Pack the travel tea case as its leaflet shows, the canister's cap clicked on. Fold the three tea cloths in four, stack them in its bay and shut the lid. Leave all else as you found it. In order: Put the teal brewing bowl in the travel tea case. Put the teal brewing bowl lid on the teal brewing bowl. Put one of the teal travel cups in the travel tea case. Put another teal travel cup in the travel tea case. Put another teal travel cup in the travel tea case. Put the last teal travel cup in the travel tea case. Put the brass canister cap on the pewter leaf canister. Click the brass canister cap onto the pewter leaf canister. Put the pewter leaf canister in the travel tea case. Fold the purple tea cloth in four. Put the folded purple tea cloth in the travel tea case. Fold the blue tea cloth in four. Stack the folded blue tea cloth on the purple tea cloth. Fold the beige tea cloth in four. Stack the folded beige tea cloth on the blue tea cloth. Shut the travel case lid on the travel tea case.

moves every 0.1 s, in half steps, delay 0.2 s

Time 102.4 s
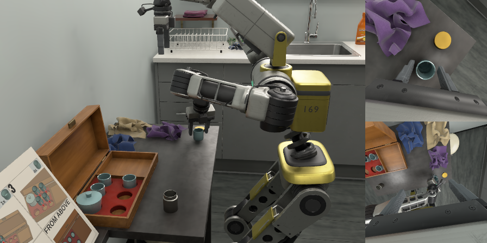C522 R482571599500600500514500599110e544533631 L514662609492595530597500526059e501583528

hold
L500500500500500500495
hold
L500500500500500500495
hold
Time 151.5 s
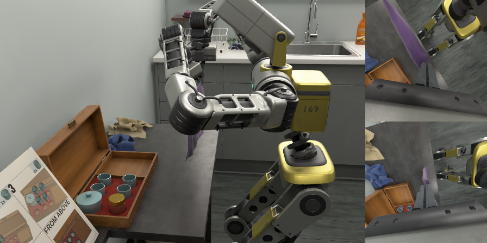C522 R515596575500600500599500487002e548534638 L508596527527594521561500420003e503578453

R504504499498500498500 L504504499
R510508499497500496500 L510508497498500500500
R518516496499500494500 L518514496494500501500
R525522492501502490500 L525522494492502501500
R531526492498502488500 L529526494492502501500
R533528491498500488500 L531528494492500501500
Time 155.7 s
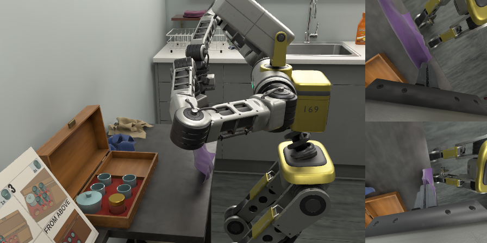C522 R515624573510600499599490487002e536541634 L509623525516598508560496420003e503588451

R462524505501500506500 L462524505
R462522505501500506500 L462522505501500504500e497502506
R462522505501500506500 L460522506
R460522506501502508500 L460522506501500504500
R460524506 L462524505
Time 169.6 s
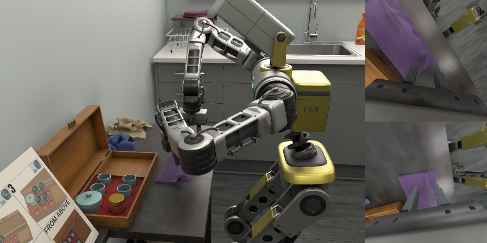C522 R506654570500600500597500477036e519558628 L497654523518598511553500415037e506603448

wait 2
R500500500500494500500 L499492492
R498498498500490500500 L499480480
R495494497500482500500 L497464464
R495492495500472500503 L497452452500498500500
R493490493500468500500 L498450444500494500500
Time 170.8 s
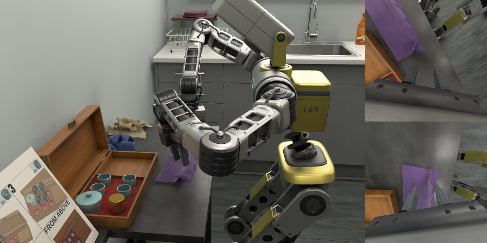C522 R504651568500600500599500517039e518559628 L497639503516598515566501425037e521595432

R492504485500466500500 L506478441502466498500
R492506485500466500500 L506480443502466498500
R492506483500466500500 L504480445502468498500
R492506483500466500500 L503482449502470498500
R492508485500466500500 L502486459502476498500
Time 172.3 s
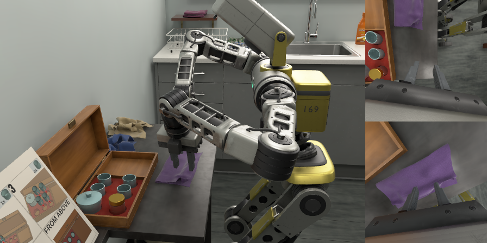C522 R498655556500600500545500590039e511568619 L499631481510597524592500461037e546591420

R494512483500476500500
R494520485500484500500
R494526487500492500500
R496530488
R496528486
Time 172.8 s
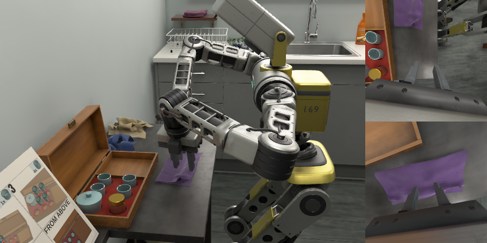C522 R496660551500600500523500597039e509573615 L499631481510597524592500461037e546591420

R499524490
R499520494e498504488
R500516498
R500512500
R500510500
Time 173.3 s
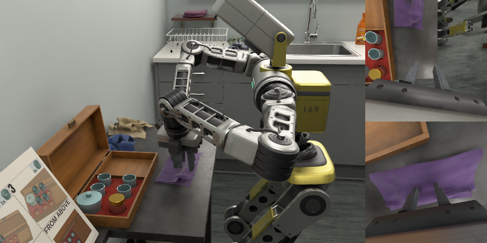C522 R495667549500600500523500597039e508577611 L499631481510597524592500461037e546591420

R500506500
R500502500
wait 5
R500504500
R500504500500500500496
R500504500
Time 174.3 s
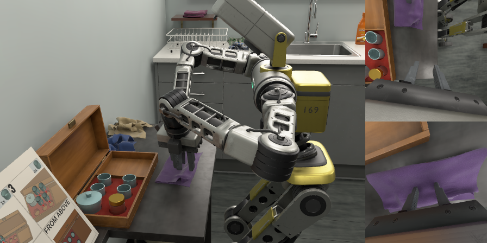C522 R495668549500600500523500597039e508578610 L499631481510597524592500461037e546591420

hold
hold
R500504500500500500495
hold
R500504500500500500495
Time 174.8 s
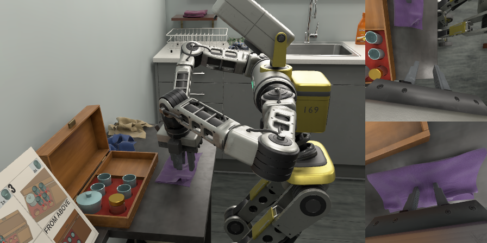C522 R495668549500600500523500597031e508578610 L499631481510597524592500461037e546591420

hold
R500504502500500500495
hold
hold
R500504500500500500496
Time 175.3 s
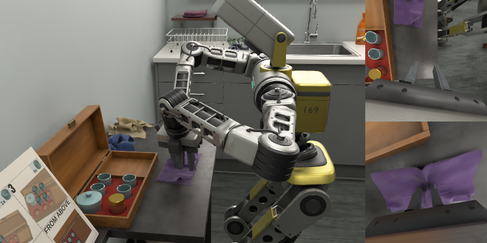C522 R495668549500600500523500597021e508578611 L499631481510597524592500461037e546591420

hold
R500504500500500500495
hold
R500504500500500500496
hold
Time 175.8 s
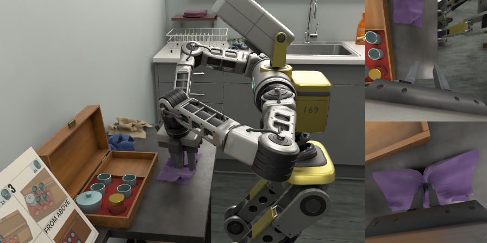C522 R495668549500600500523500597013e508578611 L499631481510597524592500461037e546591420

R500504500500500500497
hold
hold
hold
hold
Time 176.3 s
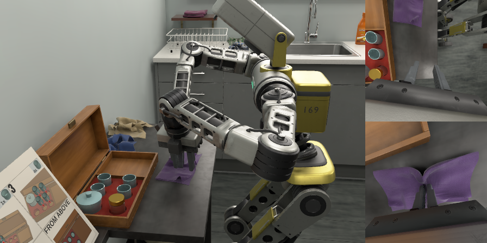C522 R495668549500600500523500597006e508578611 L499631481510597524592500461037e546591420

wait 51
R502500500
R502492500
R500480500
R500468500
R500460500500500500495
R500458500
R500460500
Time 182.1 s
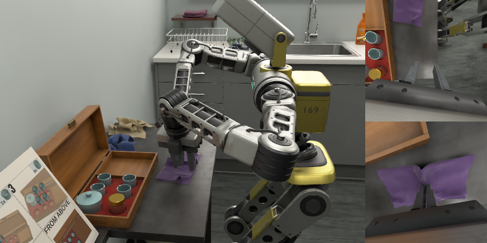C522 R495663549500600500523500597004e509574612 L499631481510597524592500461037e546591420

R500460500
R500460500
R500458500
R500460500
R500460500
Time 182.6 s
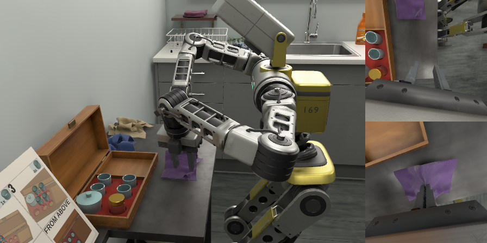C522 R495651549500600500523500597003e510569614 L499631481510597524592500461037e546591420

R500460500
R500460500
R500460500e508476501
R500460500
R500460500
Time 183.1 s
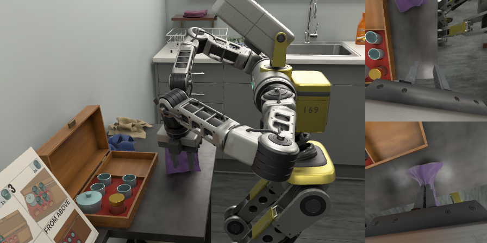C522 R495640549500600500523500597003e513563616 L499631481510597524592500461037e546591420

R500464500
R498470500
R500482500
R500492500
hold
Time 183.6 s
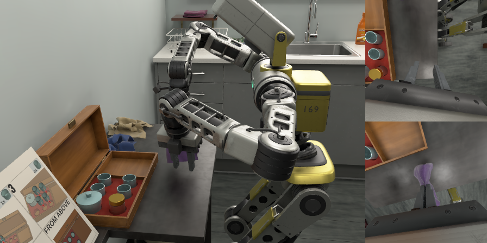C522 R495631549500600500523500597003e514559616 L499631481510597524592500461037e546591420

hold
R500500500
hold
hold
hold
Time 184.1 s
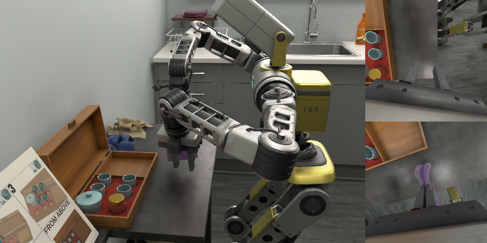C522 R495630549500600500523500597003e514559617 L499631481510597524592500461037e546591420

hold
hold
hold
hold
hold
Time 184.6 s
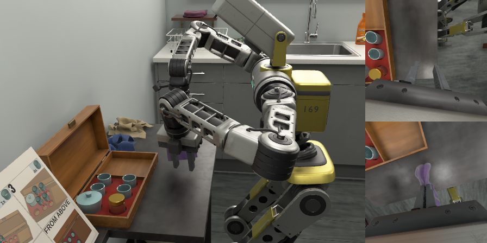C522 R495630549500600500523500597003e514559617 L499631481510597524592500461037e546591420

hold
hold
hold
hold
hold
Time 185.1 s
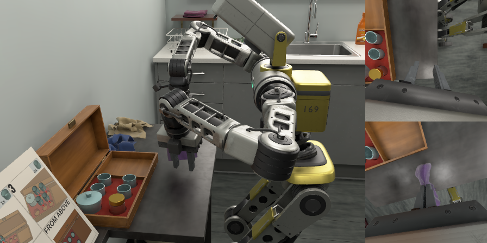C522 R495630549500600500523500597003e514559616 L499631481510597524592500461037e546591420

hold
hold
hold
hold
hold
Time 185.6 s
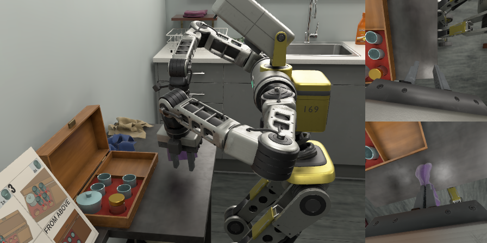C522 R495630549500600500523500597003e514559616 L499631481510597524592500461037e546591420

hold
hold
hold
hold
hold
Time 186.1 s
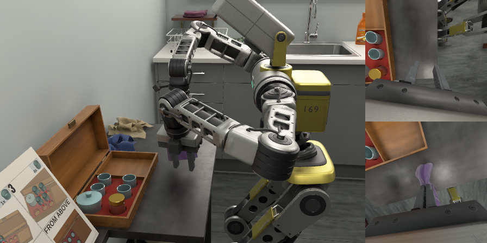C522 R495630549500600500523500597003e514559616 L499631481510597524592500461037e546591420

hold
hold
hold
hold
hold
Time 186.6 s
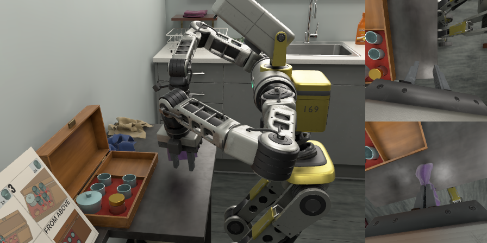C522 R495630549500600500523500597003e514559616 L499631481510597524592500461037e546591420

hold
hold
R492498499500498500500
R483496496500496500500
R470494490500492500500
R458492486500490500500
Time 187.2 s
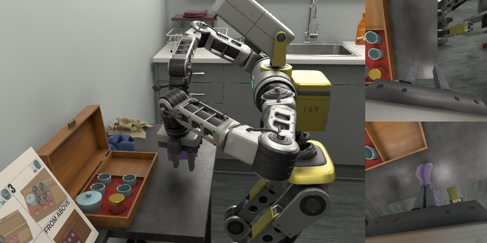C522 R495630549500600500523500597003e514560616 L499631481510597524592500461037e546591420

R449490485500490500500
R447490483498492500500
R447494481494494501500
R445498479492498503500
R445500479492500503500
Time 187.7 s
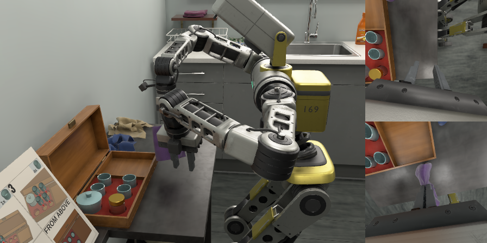C522 R482628544500600499514501599003e511564610 L499631481510597524592500461037e546591420

R446500477492500501500
R447500479490500501500
R447502479490500503500
R447500479490500503500
R446498477490500501500
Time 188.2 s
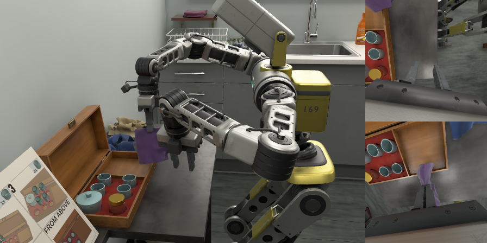C522 R468628539499600492514508599003e509569604 L499631481510597524592500461037e546591420

R446500477490500501500
R446502477490500503500
R448504477490500503500
R452508474490500503500
R464516475490500503500
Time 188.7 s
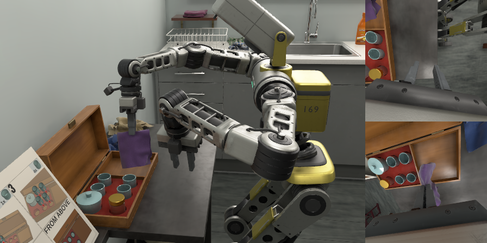C522 R453628533498598482514518597003e508577588 L499631481510597524592500461037e546591420

R475522479490500503500
R484528488e508534471
R493530495
R498526498
R498516500498500500500
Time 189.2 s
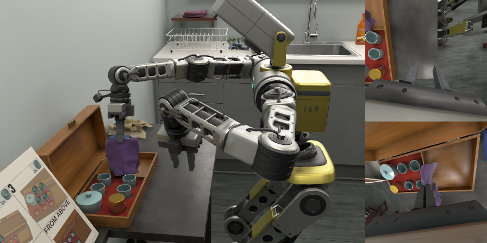C522 R446633528496597475513526596003e510585577 L499631481510597524592500461037e546591420

R500510498
R500504500
hold
hold
hold
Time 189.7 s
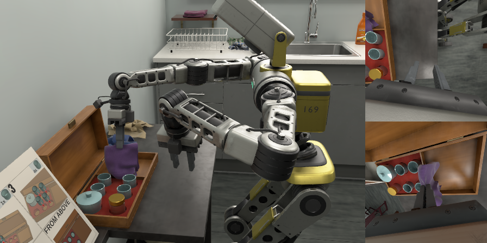C522 R445637527496596474513526596003e510587577 L499631481510597524592500461037e546591420

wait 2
R497500492496500501500
R496500484490500501500
R497502478482500502500
R495502478480500503500
R496508486486500502500
R499514494494500501500
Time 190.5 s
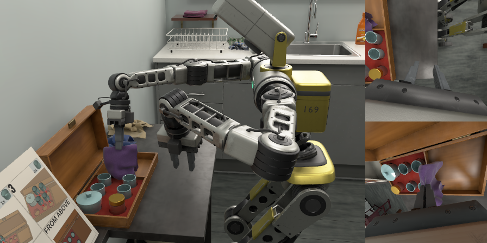C522 R445637524495594467513533594003e509588579 L499631481510597524592500461037e546591420

R501516506
R502514518
R504512526502500500500
R504510530504500499500
R504510530504500499500
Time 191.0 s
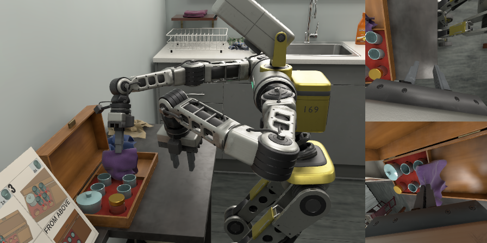C522 R445640525495592462513539591003e507591588 L499631481510597524592500461037e546591420

R504512532504500499500
R504516530
R504518528504500499500
R504520528
R504520528504500499500
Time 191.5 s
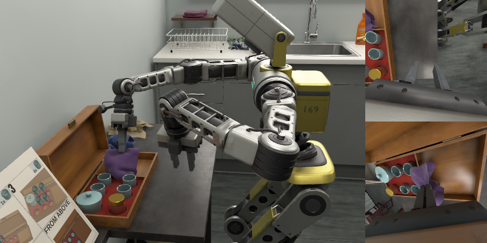C522 R446644533495593465513536593003e506592597 L499631481510597524592500461037e546591420

R504522528504500497500
R504522526504500497500
R506522525504500499500
R504522526504500499500
R504524526504500499500
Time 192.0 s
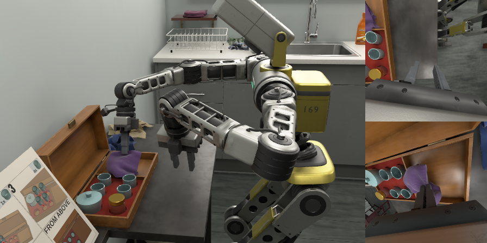C522 R447650540496595468513532594003e506594603 L499631481510597524592500461037e546591420

R504524526506500499500
R503524524
R503524522504500499500
R503522520504498499500
R502514514504498499500
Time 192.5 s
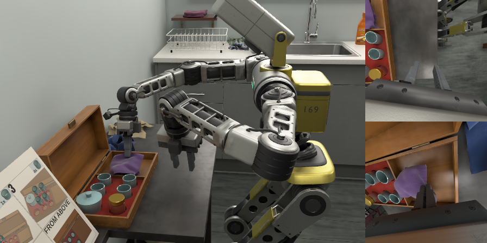C522 R448656547496596472514528595003e506596607 L499631481510597524592500461037e546591420

R501508508502500500500
hold
hold
hold
R501500506502500500500
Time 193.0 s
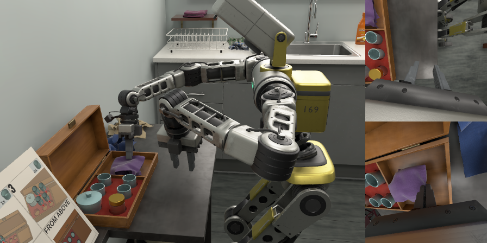C522 R448659550497597474513526596003e506598608 L499631481510597524592500461037e546591420

R502504512506500499500
R502508518510500499500
R503510522512500498500
R502512518508500499500
R502514512506500499500
R501514506
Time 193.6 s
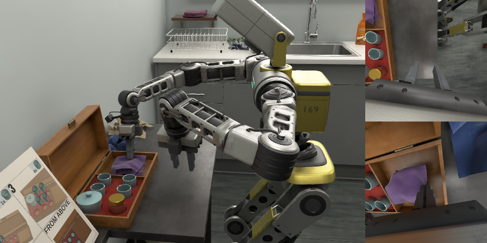C522 R449661553497598480513520597003e506597608 L499631481510597524592500461037e546591420

R500510502
hold
R500502500
hold
hold
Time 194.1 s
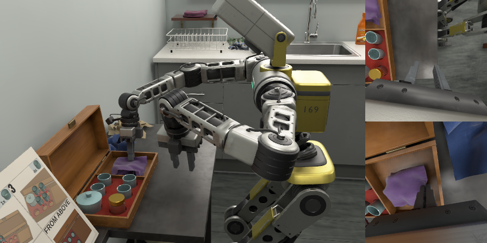C522 R449663555498599483514517598003e506598608 L499631481510597524592500461037e546591420

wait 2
R500500500500500500513
R500500498
R499500496500500500503
R499496496
R500492500
R500482502
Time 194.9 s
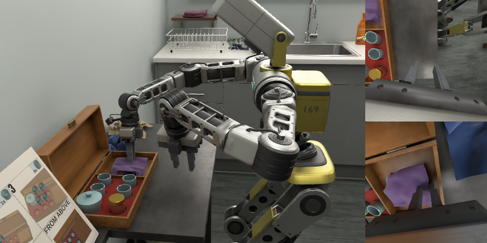C522 R449663554498599483514517598019e506598608 L499631481510597524592500461037e546591420

R501474506500500500503
R501466510
R502460512500500500506
R502456516
R502454518500500500504
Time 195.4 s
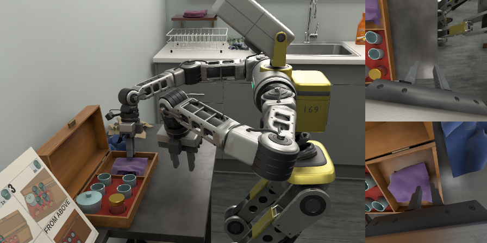C522 R449657556498599483514517598028e506594611 L499631481510597524592500461037e546591420

R502462518
R502472516
R501486510
hold
hold
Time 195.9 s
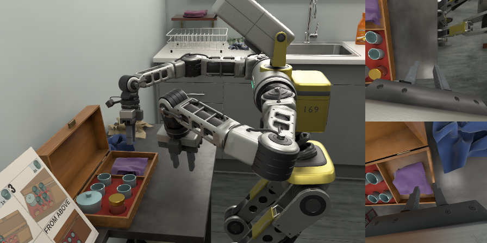C522 R450648560497599483513517598032e507590615 L499631481510597524592500461037e546591420

hold
R499502506500504500500 L491502507502496498500
R498504516502510498500 L480504515502492498500
R495506535504518497500 L459506528504486499500
R493506549506526497497 L443508540504482499497e444502518
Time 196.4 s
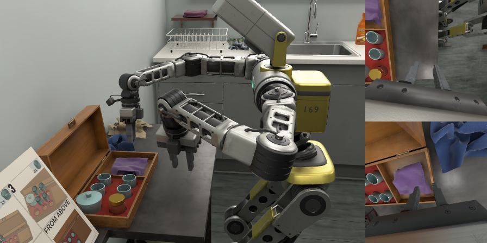C522 R449647562498599484517516597032e507589616 L497631482510596525593500464037e543591420

R492508556508530497500 L432512548506478499500
R492510558508530497500 L425512553506474499500
R492508560507530495500 L427514553506474499500
R492508562507532495500 L429512552506474501500
R492508562510532497500 L432516550506474501500
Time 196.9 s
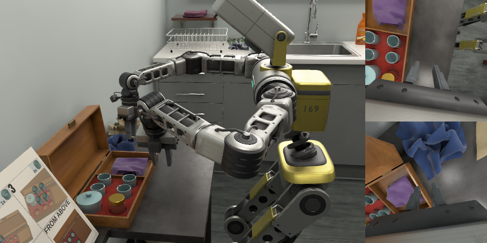C522 R448649575497599490540511591029e508589621 L480634494506595530598500482034e530593426

R492510562510532497497 L434520552508472501496e454506535
R492510560508530497500 L438526551508468501500
R494514555506528497500 L440528551508466503500
R496520543506520497500 L446532550508468501500
R498526533504510497500 L452530545508470501500
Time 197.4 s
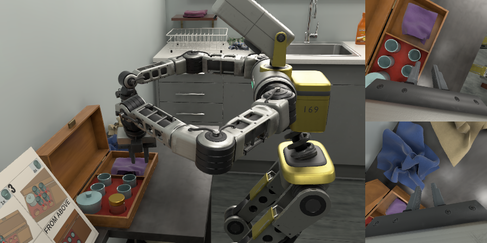C522 R445652592499600498565503576026e510589626 L462639508497593537600500509030e516596436

R499530524 L462522534506478501500
R501532520500502500500 L476512519504486501497
R500526514 L489506510502492502500
R499516510
hold
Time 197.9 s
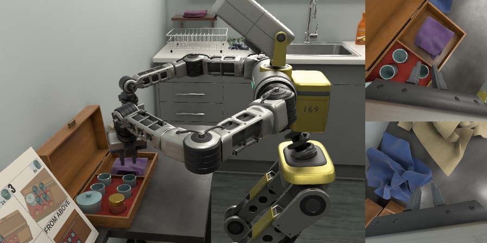C522 R445659600500600500571500571026e510593628 L452645517488591541596499529027e510599443

hold
R500500500
hold
R500502500 L500500500500500500497
R500504500 L494500503498494498497
R500508500 L489500508494488497496
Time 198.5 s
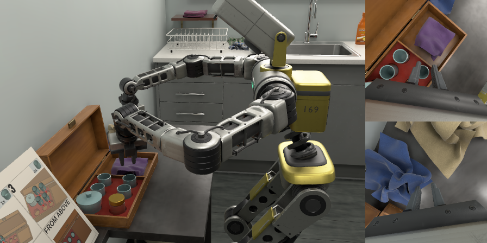C522 R445661600500600500571500571026e511594628 L452645517488591541595500530025e510599443

R500516500 L484502512491480495500
R500522500 L480504515489474493495
R500522498 L476504517489472491500
R500520498 L476504517487470492495
R500516500 L476504517487470492500
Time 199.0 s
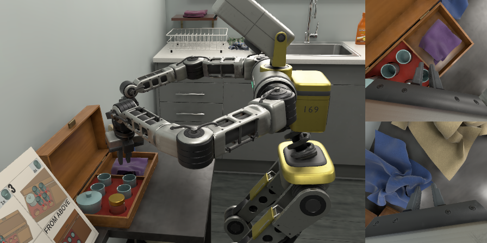C522 R445665601500600500571500571026e511596628 L448646520486594532589498545015e506599448

R500512500 L478504517489472491500e474484544
R500510500 L478504517489470491500
L478504517487470492491
R500504500 L478506519487470492500
L478508517489470491500
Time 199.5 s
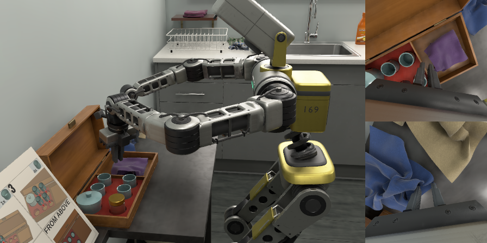C522 R445668600500600500571500571026e510598627 L442647525487598515571498571000e497595463

L480516517490472489500
L484526514490472489500
L486532514492472487500
L486532514492472489500
L489532512495478491500
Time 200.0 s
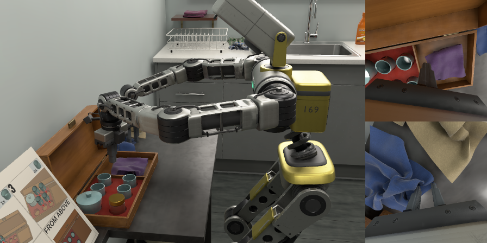C522 R445668600500600500571500571026e510598627 L437651529494600504551500586000e493595475

L493534507497488494500
L496534503
L498530500498498500500
L500526500
L502524500500500500500
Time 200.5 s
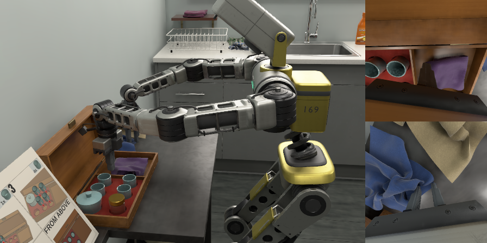C522 R445668600500600500571500571026e510598627 L435660531500600500539500592000e491599486

L502518500
L500514500
L500512500
L500508500
L500504500
